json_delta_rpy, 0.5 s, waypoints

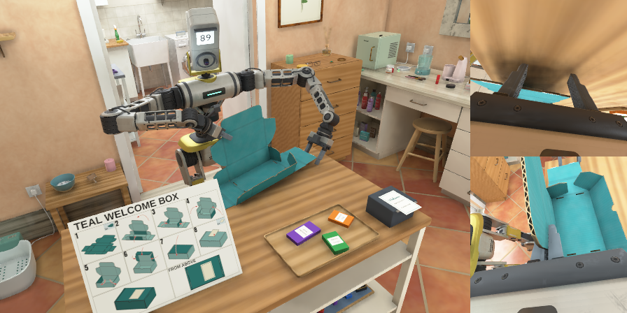R 345 -70 212, -3 77 -63, 100 6 3, 2. L 449 305 20, 3 -57 -82, 100 6 0, 68. Base. Camera 1406 -639 800, -76 43 -49, 52 85 -6

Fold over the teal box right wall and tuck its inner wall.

{"right": {"position": {"x": 1.0, "y": 22.0, "z": -17.6}, "rotation": {"roll": -5.5, "pitch": -1.0, "yaw": 0.6}, "grip": 0.00}, "left": {"position": {"x": 43.6, "y": -79.8, "z": 54.9}, "rotation": {"roll": 15.1, "pitch": 14.1, "yaw": -0.7}}, "base": {"forward": 0.2, "left": 0.0, "turn_left": 0.1}}
